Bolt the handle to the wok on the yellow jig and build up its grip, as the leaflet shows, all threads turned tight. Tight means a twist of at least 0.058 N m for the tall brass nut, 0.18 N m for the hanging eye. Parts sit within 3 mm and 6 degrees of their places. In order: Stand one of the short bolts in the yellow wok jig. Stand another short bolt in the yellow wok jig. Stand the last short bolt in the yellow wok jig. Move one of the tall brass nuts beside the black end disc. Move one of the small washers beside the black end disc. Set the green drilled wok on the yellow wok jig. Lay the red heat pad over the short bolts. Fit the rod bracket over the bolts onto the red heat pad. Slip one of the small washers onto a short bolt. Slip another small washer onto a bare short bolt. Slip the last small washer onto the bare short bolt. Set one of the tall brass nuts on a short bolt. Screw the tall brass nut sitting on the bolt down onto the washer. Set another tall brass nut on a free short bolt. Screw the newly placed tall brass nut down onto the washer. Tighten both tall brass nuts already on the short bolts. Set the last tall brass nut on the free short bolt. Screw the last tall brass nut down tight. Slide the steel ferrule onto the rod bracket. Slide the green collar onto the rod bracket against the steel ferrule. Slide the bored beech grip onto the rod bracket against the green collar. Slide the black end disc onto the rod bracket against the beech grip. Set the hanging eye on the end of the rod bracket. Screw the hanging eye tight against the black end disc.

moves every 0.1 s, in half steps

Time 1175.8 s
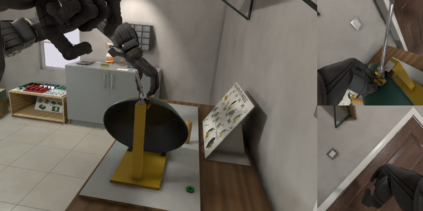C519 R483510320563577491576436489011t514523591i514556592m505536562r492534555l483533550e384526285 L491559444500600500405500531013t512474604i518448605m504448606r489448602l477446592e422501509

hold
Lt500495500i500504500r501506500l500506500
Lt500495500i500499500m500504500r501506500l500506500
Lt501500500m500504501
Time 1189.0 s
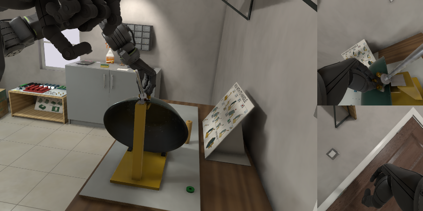C519 R483510320563577491576436489011t514523591i514556592m505536562r492534555l483533550e384526285 L491559443500600500407500463005t512470605i518450606m504455605r490452602l477453592e428495497

Lt501488496i500508497m500501499r500507500
Lt502483494i500511497m500501499
Lt502481493i499512496r500502500
Lm500502499
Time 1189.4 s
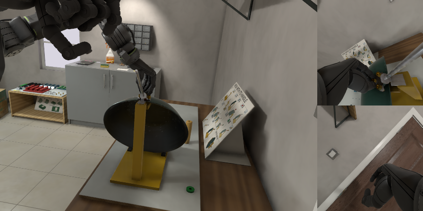C519 R483510320563577491576436489011t514523591i514556592m505536562r492534555l483533550e384526285 L491559443500600500407500463002t511468604i518450606m504457604r490459602l477456592e428495497

Lt503484494l500501500
Lt504484494i499513495
hold
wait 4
L501498502500520500500
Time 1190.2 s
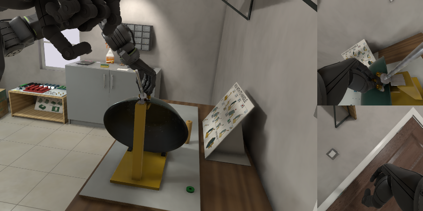C519 R483510320563577491576436489011t514523591i514556592m505536562r492534555l483533550e384526285 L491559443500600500407500463001t511468604i518451606m504458604r490459602l477457592e429495497

L499498503500536500500t505484494
L499498503500534500500
L499500503500520500500
L498500501500508500500
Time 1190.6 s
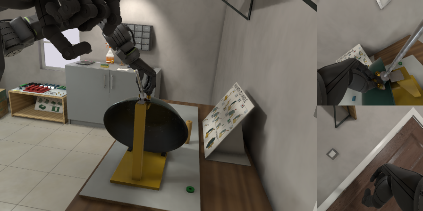C519 R483510320563577491576436489011t514523591i514556592m505536562r492534555l483533550e384526285 L491559443500600500402500479001t512468605i518451606m504458604r490459602l477457592e427496500

hold
hold
hold
L499498503500520500500
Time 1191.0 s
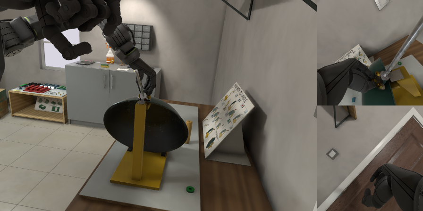C519 R483510320563577491576436489011t514523591i514556592m505536562r492534555l483533550e385526285 L491559443500600500402500480001t512468604i518451606m504458604r490459602l477457592e427496501

L501498502500536500500
L501498502500534500500
hold
hold
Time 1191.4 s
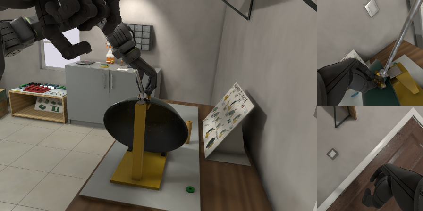C519 R483510320563577491576436489011t514523591i514556592m505536562r492534555l483533550e384526285 L491559443500600500400500497001t513468605i518451606m504458604r490459602l477457592e425498504

hold
hold
hold
L498500501499518498500
L500500500499532498500
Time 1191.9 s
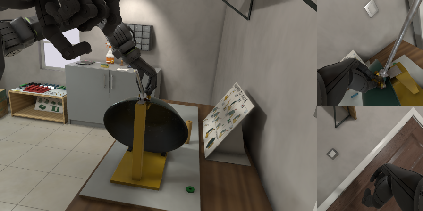C519 R483510320563577491576436489011t514523591i514556592m505536562r492534555l483533550e385526285 L491559443500600500400500499001t513468605i518451606m504458604r490459602l477457592e425498504

L500498500500532500500
hold
hold
hold
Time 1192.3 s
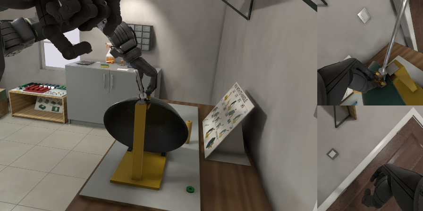C519 R483510320563577491576436489011t514523591i514556592m505536562r492534555l483533550e385526285 L491559443500600500401500513001t513468605i517451606m504458604r490459602l477457592e424500507

hold
hold
Lt501492497i500506498
Lt499500500i500501500
Lt500501500i500499500m500499500r500499500l500499500
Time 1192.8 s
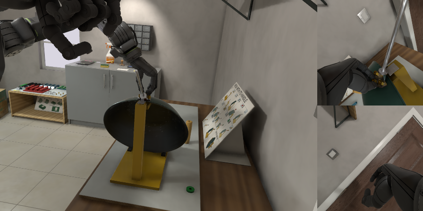C519 R483510320563577491576436489011t514523591i514556592m505536562r492534555l483533550e385526285 L491559443500600500401500513003t512470605i518451606m504458604r490459602l477457592e424500507

Lt500501500i500498500m500498500r500498500l500498500
Lt501501499i500497499m500497500r500497500l500497500
L497500502t501502499i500497499m500496500r500496500l500496500
Lt501503499i500497500m500496500r500496500l500496500
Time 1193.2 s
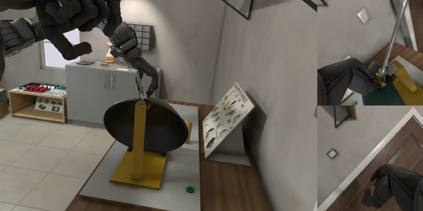C519 R483510320563577491576436489011t514523591i514556592m505536562r492534555l483533550e384526285 L492559443500600500401500513009t513472604i518447605m504454603r490455602l477454592e424500507

Lt500503500
Lt500501500i500500501m500496501r500494500l500494500
Li500501500r500494500
Li500502499m500497501l500495500
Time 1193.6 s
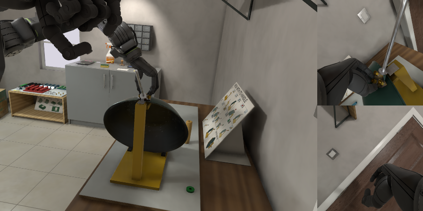C519 R483510320563577491576436489011t514523591i514556592m505536562r492534555l483533550e384526285 L491559443500600500401500513013t513474604i518447606m504450604r490449602l477448592e424500507

Lm500498501
hold
hold
L497498499500482500500
L496498501500468500500
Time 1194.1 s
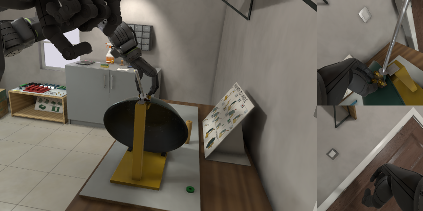C519 R483510320563577491576436489011t514523591i514556592m505536562r492534555l483533550e384526285 L491559443499600500400499508013t513474604i518448605m504449605r490448602l477446592e424500507

L497498499499470498500
L497498499499482498500
hold
hold
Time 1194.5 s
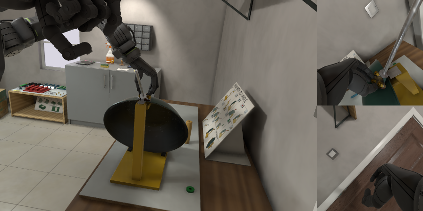C519 R483510320563577491576436489011t514523591i514556592m505536562r492534555l483533550e384526285 L491559443500600500400500497013t513474604i518448605m504449605r490448602l477446592e425499505

hold
hold
L498500501
L497500502
hold
L497500502
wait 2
Lt500496500i500504500m500505500r500504500l500506500
hold
